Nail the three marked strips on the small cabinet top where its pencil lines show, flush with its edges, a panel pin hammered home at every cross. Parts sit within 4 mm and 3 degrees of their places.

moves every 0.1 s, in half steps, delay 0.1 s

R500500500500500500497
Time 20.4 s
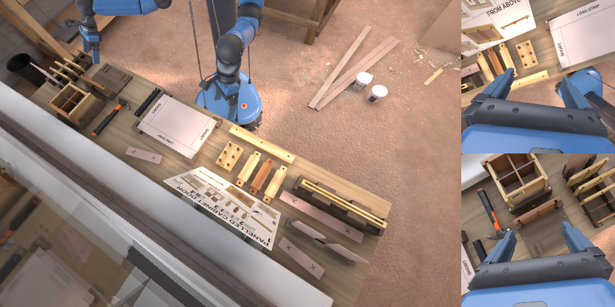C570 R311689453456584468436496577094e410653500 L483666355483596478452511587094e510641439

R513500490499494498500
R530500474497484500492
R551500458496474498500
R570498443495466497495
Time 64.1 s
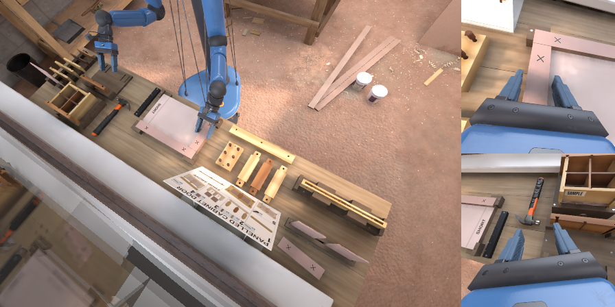C570 R328703442485565425402501520060e380698544 L450730359460565435415500553060e471698476

R500438500 L510448513500494500500
R500432500500500500504 L519440524500490500500
R500442500 L528436536500486500500
R500460500 L536438543500484500500
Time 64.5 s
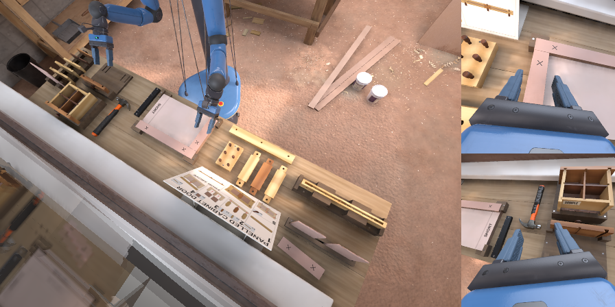C570 R328690442485564425402500520064e376698538 L452719362463565433413500549060e471698479

R498480501 L535442541498484501500
R498494501 L531448539498484501500
R500498500 L523460530500486500500
L516474518499492498500
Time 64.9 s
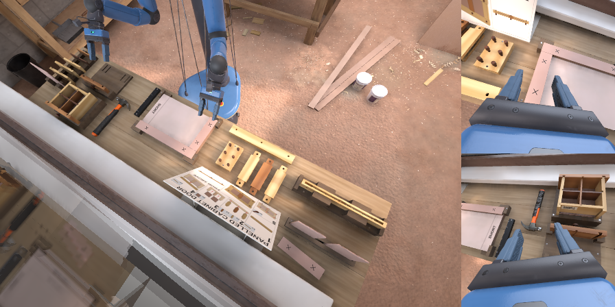C570 R327685442485565425402501520064e374698535 L460706371471564429407500537060e470698487

L509488508
hold
hold
hold
hold
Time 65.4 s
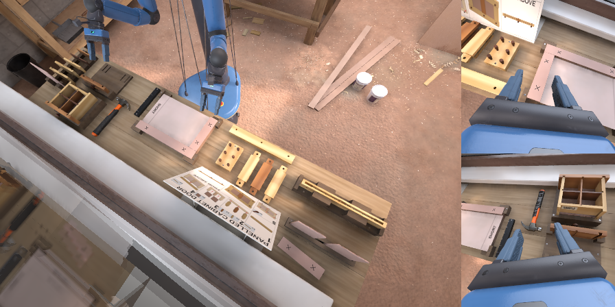C570 R328685442485565425402501520064e373698535 L462703373474564428406501534060e470698488

hold
R500500503
hold
R500500500
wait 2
B501501500
B502504502
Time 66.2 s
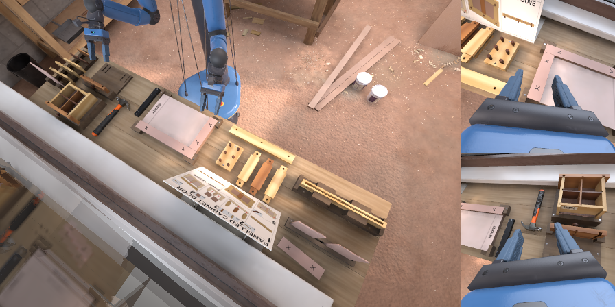C570 R327685442485565425402501520064e374698535 L462703373474564428406501534060e470698488

B505509505
B508514507
B510519509
B512524512
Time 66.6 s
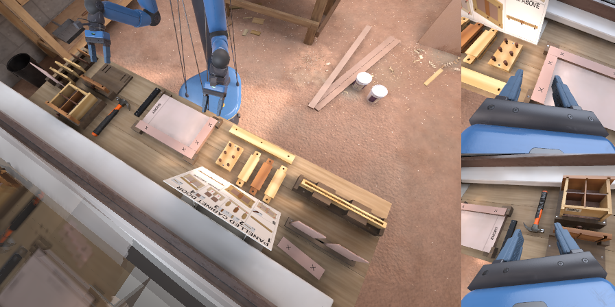C570 R330685438486564425402501519064e376698531 L466702371475564427405501533060e473698485

B515528514
B518532516
B519535518
B521539520
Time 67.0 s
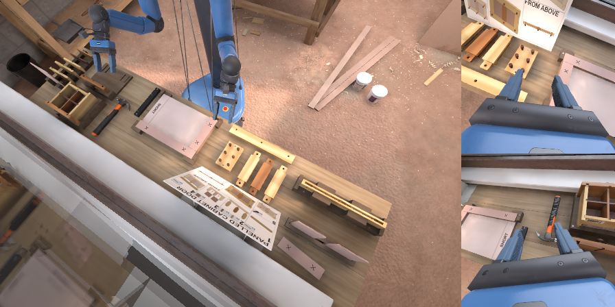C570 R342685421489564424401501515064e383698516 L480702360478564426404501528060e482698475

B523543521
L502500499 B525547523
B526550525
B528553526
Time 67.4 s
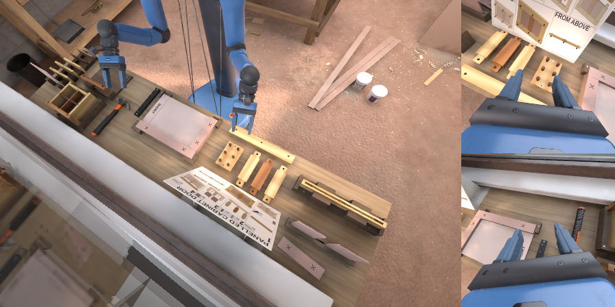C570 R360685397494564424400501508064e395698495 L502702345483564425402501522060e496698460

B529556527
B530558529
B531559530
B532560530
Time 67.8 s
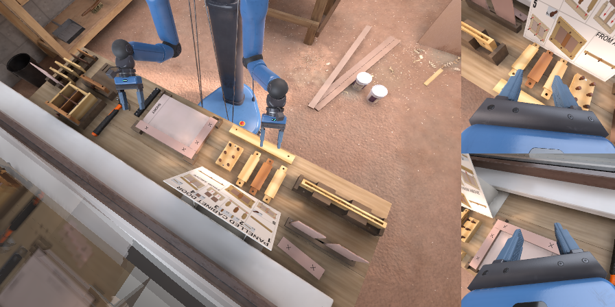C570 R387685367501565424400501500064e413698467 L533702327490564424401501514060e517698441

B532562531
B532563531
B533564532
B533564532
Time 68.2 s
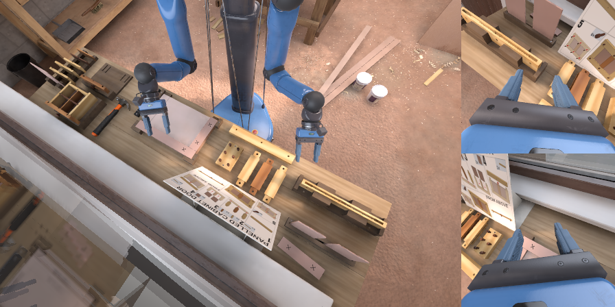C570 R420685336508565424401501490064e436698439 L568702311497564423400501504060e542698423

B533564532
B533563531
B533562531
B532560530
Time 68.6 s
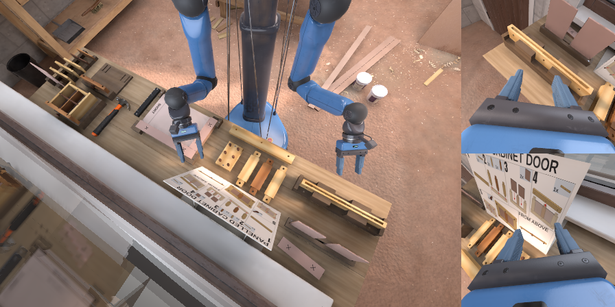C570 R456685308516565425402501480064e462698412 L607703298505564423400500494060e569698407

B531559529
B529557528
B528555528
B527552526
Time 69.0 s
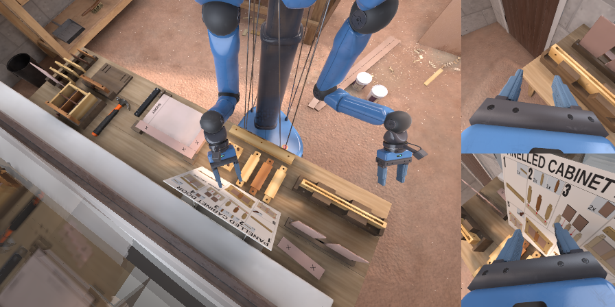C570 R493685285522565427404501471064e489698389 L644703289512564424401500485060e596698394

B526549525
B525546523
B523543521
B521539519
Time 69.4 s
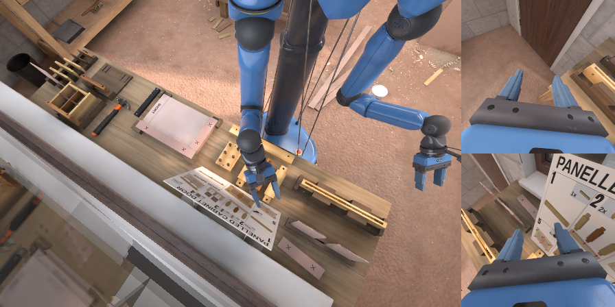C570 R525685269528565429407500464064e513698372 L675703285518564425403500477060e620698386

B519535518
B516530516
B514526513
B512522511
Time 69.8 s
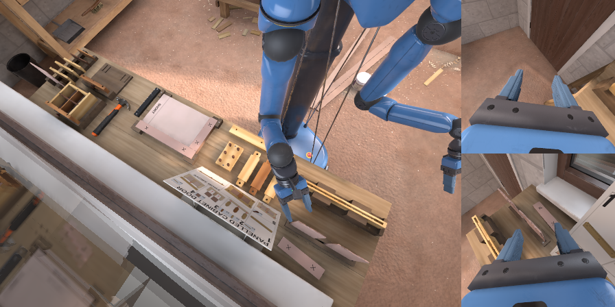C570 R549685259532565431409500459064e531698361 L698703283522564426404500472060e637698380

B510518509
B507513507
B505508504
hold
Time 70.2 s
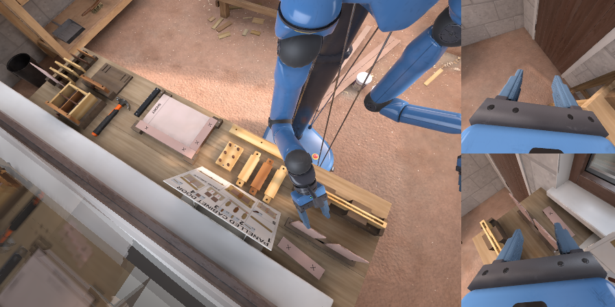C570 R562685254534565432410500456064e541698356 L710703282524564427405500469060e646698378

L496496501500498500500
hold
L498498501500500500500
hold
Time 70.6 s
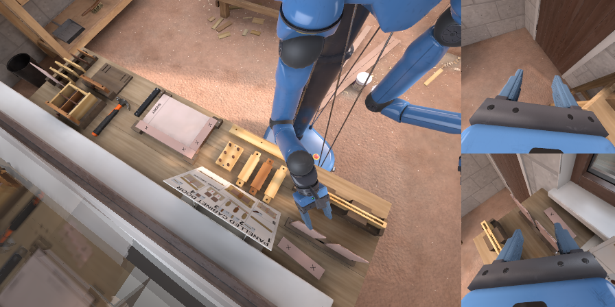C570 R562685254534565432410501456064e541698356 L710702282525564427405500468060e646698378

hold
hold
hold
hold
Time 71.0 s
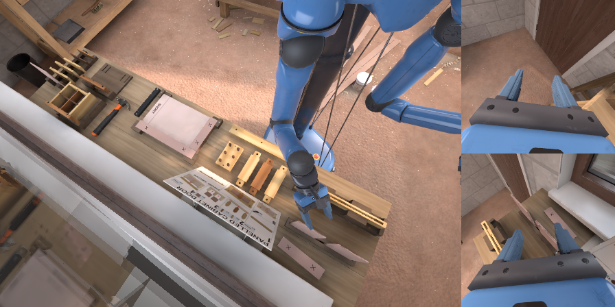C570 R563685254534565432410500456064e541698356 L711703282524564427405500468060e647698378

R500482490502496503500
R502466473507492505500
R505472445511488507500
R505486422513484510500
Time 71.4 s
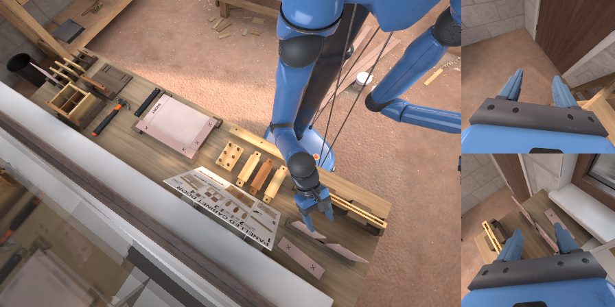C570 R562681251535567434412500453064e541697348 L710702282525564427405500468060e647698378

R504500411514484512500
R505514409514482512500
R505538419514482512500
R504560434513482513500
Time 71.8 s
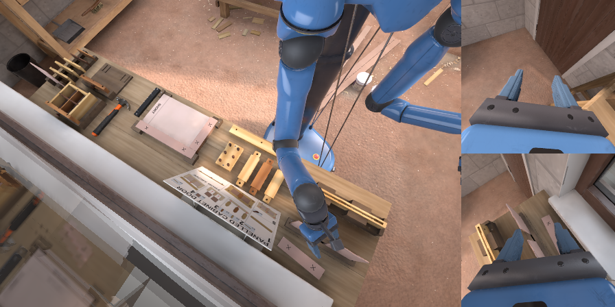C570 R564681232537576447419499442064e542689324 L711702282525564427405500468060e647698378

R503578452511482511500
R501590466513484510500
R499596473511484511500
R500598474511484511500
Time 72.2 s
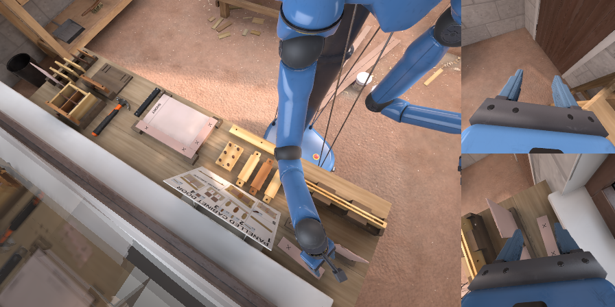C570 R564698220536584461428499431064e542684315 L711702282525564427405500468060e647698378

R501594479510486510500
R501586482509488508500
R499568488505492506500
R499546496
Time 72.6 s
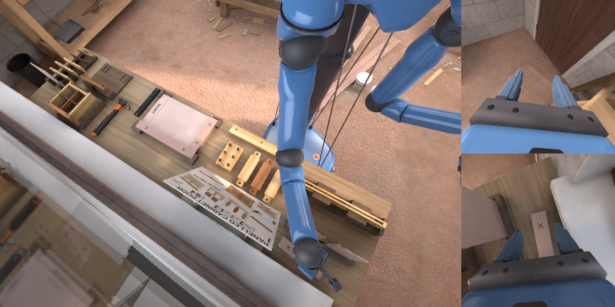C570 R564718215534590472436500423064e543680310 L711702282525564427405500468060e647698378

R500522500500500500500
hold
hold
hold
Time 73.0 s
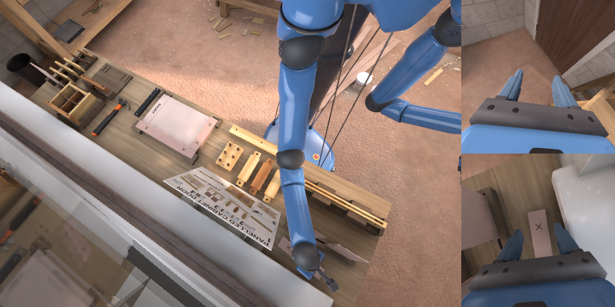C570 R564724214533590474437500422064e543680309 L711702282525564427405500468060e646698378

hold
R498518501
R498534501
R498542501501500502500
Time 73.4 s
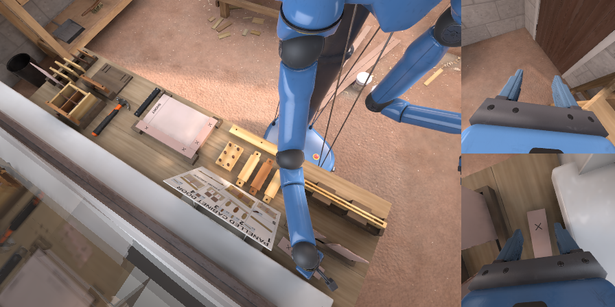C570 R564727214533591474437500422064e543680310 L711702282525564427405500468060e646698378

R498540501
R498530501
R498520501
hold
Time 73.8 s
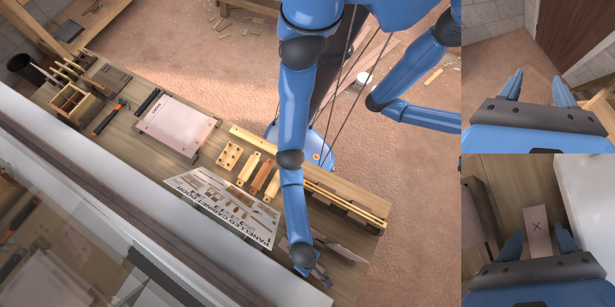C570 R564735214533591474437500422064e543680310 L711702282525564427405500468060e647698378

R500502500
R500500500498500501460
R500498500498500501460
R500498500500500500460
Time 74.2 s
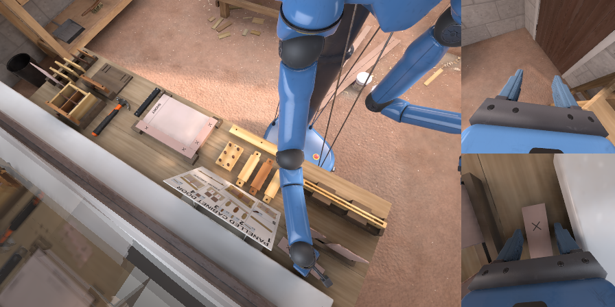C570 R564736214532591473437499422062e543681310 L711702282525564427405500468060e647698378

R500500500500500500460
R500500500500500500490
R500500500500500500490
R500500500500500500490
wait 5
R500476500
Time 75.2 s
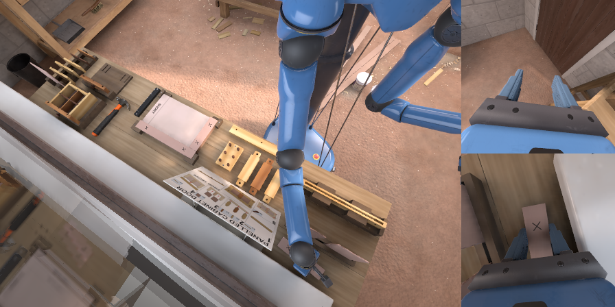C570 R564736214532591473437500422044e543680310 L711702282525564427405500468060e647698378

R498448501499500498500
R498430504497502500500
R495418507494504499500
R492406509490506497500
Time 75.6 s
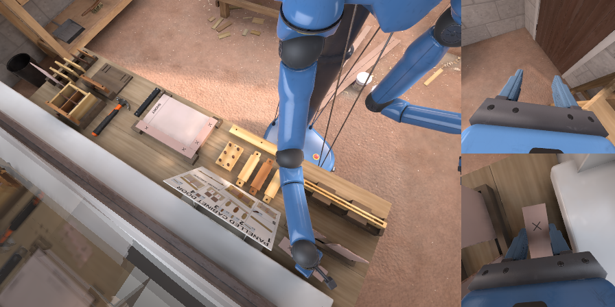C570 R564724215532590471436498423044e543681311 L711702282525564427405500468060e647698378

R490398513489508496500
R487396515486508495500
R487396515485508497500
R487396515486508495500
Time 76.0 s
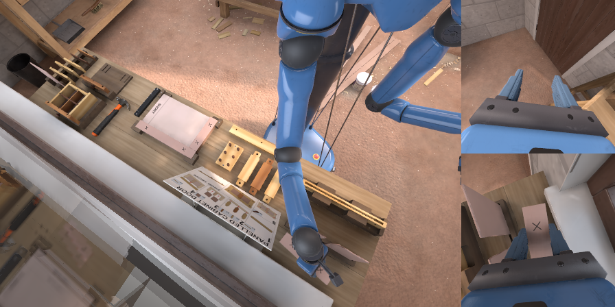C570 R561701218532586460431492428044e542683314 L711702282525564427405500468060e647698378

R485396514486510495500
R484394515485510497500
R483396521483510495500
R473408537483510495500
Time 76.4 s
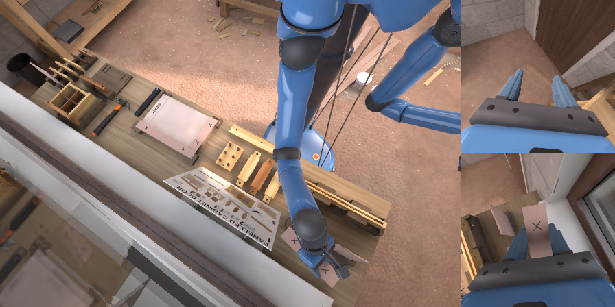C570 R557678222531579448426486434044e540683313 L711702282525564427405500468060e647698378

R460426552482510496500
R449452568482510496500
R442478578483510495500
R442500578483510495500
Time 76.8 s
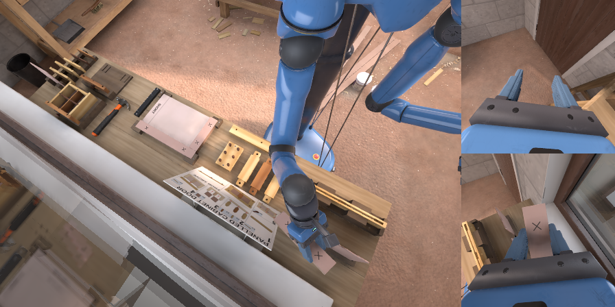C570 R548663235529570435420480443044e537686318 L711702282524564427405500468060e647698378

R447514572486510495500
R463526550490508497500
R480532526492504499500
R492522509
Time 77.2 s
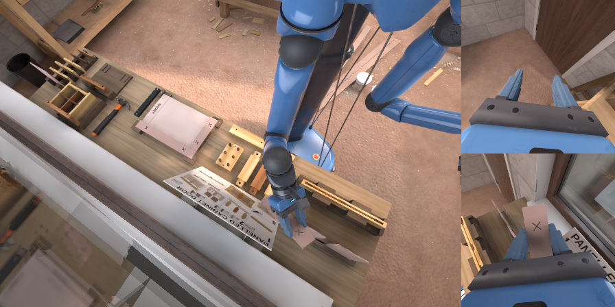C570 R538667248526562427416477450044e534693336 L710702282525564427405500468060e647698378

R498508501500502500500
hold
hold
hold
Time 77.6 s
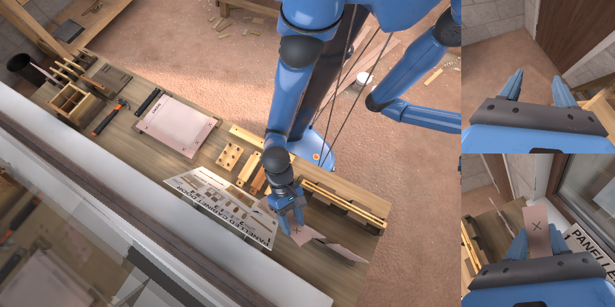C570 R538669248526562426416477452044e535695340 L711702282525564427405500468060e647698378

B497497496
B493492488
B488487479
B483482471
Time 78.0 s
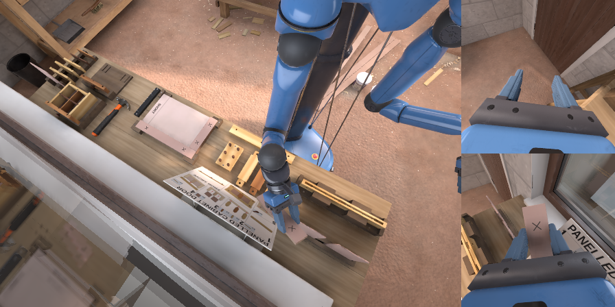C570 R533669251524562425414477454044e533695342 L706703281522564427404500471060e645698378

B479477464
B475472458
B471469452
B468467447
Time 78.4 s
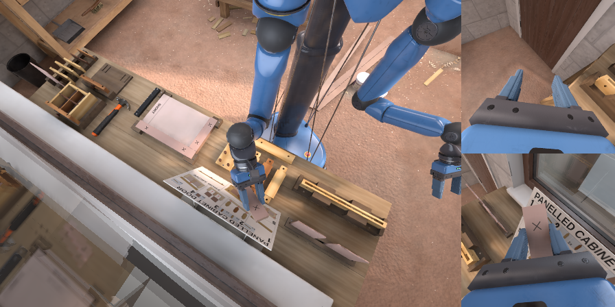C570 R504669268515562423410477464044e517695357 L680703277514564425402500482060e633698381

B467466444
B465464441
B464463440
B464463439
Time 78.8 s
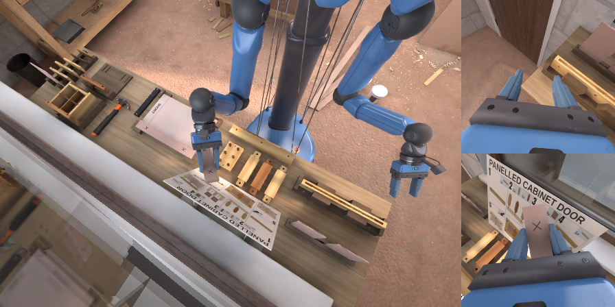C570 R467669300501562421405477481044e496695385 L641702278500564423400500500060e614698388

B465464441
B466466444
B469467447
B472470452
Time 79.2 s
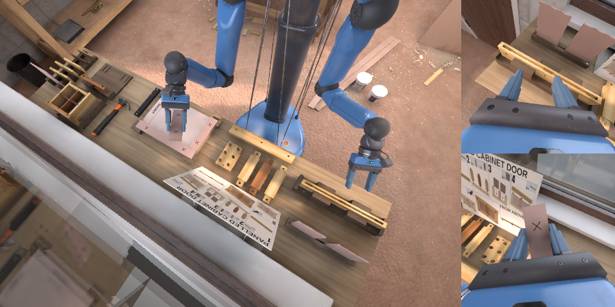C570 R435669339487562422403477498044e479695417 L603702285487564424402500518060e596698398

B475474457
B479478464
B484482471
B488487479
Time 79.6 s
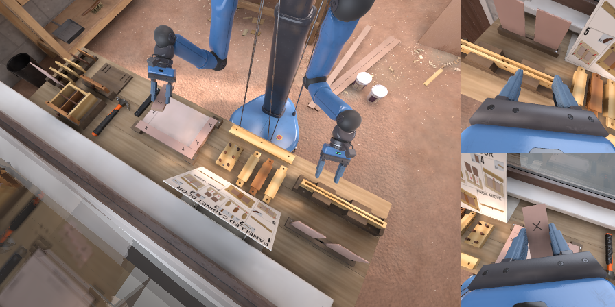C570 R418669369477562425403477511044e471695443 L578702295477564427405500530060e584698408

B493492487
hold
hold
hold
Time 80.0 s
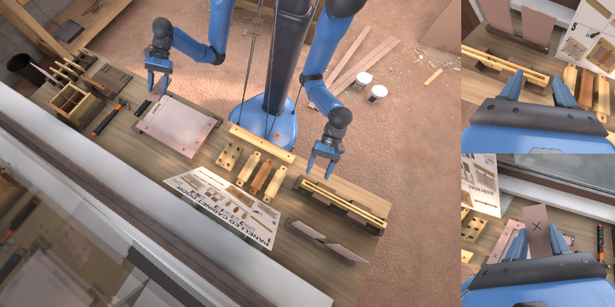C570 R414669377475562425404477514044e469695451 L572702297475564427406500533060e580698412

hold
hold
hold
hold
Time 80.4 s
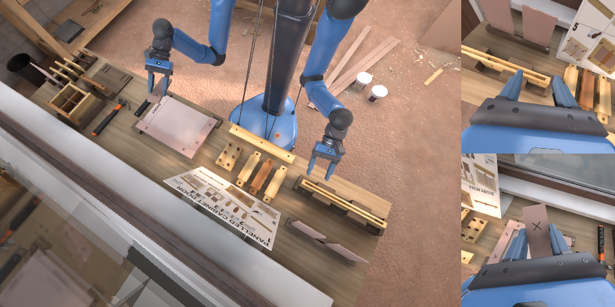C570 R415669376475562426404477514044e469695450 L572702297475564428406500533060e580698411

hold
hold
R488518504505504496500
R475540510508510491500
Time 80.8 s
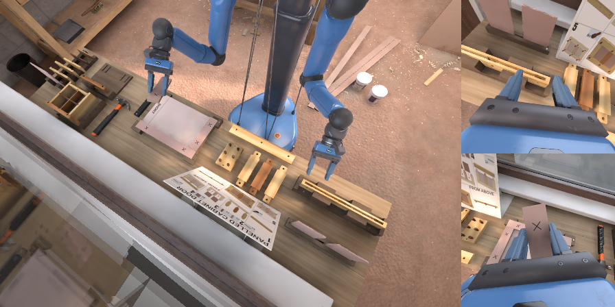C570 R414669377475562426404477514044e469695451 L572702297475564428406500533060e580698412

R462560517511516489500
R454574519515518486500
R449580519515520483500
R449582522516520485500
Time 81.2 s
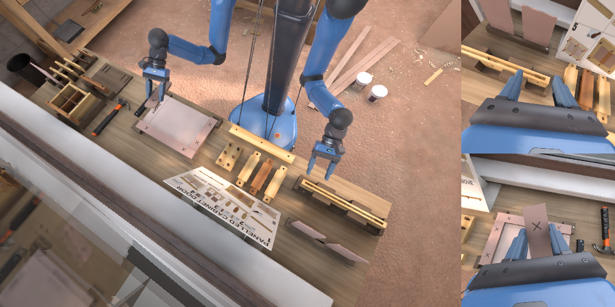C570 R405684380473571435404485524044e470695452 L572702297475564428406500533060e580698412

R449584522518520484500
R449582522518522484500
R449582522516522485500
R450580521516520485500
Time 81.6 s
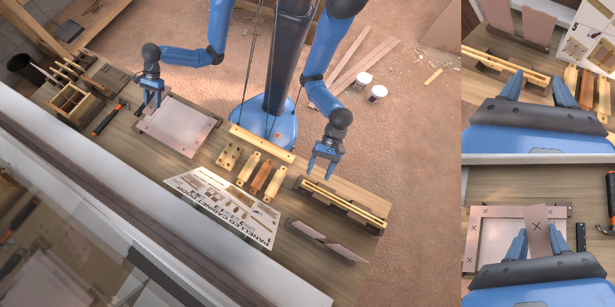C570 R394703385474582450408494538044e468695452 L572702297475564428406500533060e580698412

R452578520516520485500
R456570519515518486500
R470556513510512490500
R485536507506508495500
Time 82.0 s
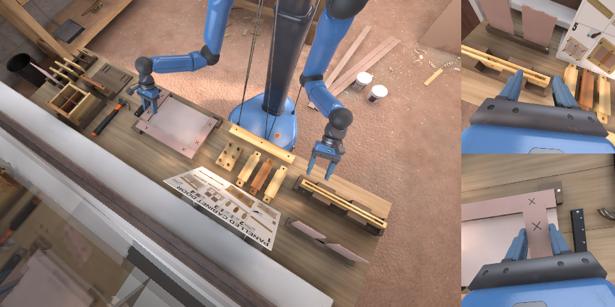C570 R383720389478590463413500550044e462693450 L572702297475564428406500533060e580698412

R495518504
hold
hold
hold
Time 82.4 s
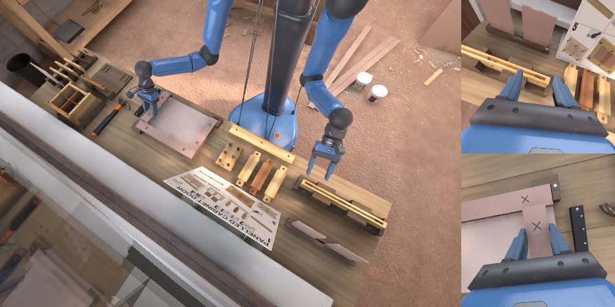C570 R382724390478591465415499552044e461693449 L572702297475564428406500533060e580698412

hold
R494506505499500498500
R487512513
R485514514
R489512511
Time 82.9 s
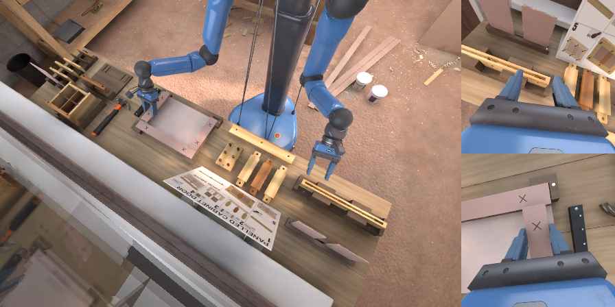C570 R381725391479591464415500552044e461692450 L572702297475564428406500533060e580698412

R494514505
R498518501
R498516501
R497512500
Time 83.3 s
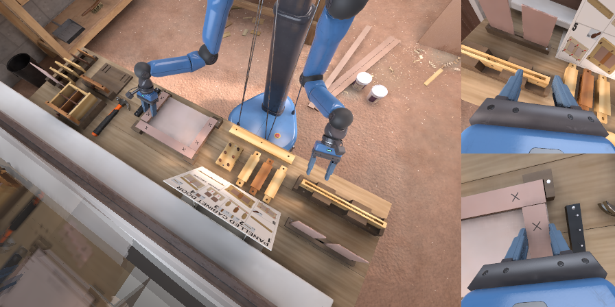C570 R379729392479591464415500552044e460692450 L572702297475564428406500533060e580698412

R494508499
R494506499498498501516
hold
R500500500499500498500
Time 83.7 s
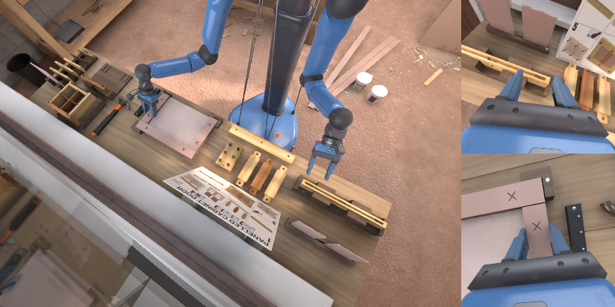C570 R378731392478591464414500551044e460692450 L572702297475564428406500533060e580698412

hold
hold
hold
hold
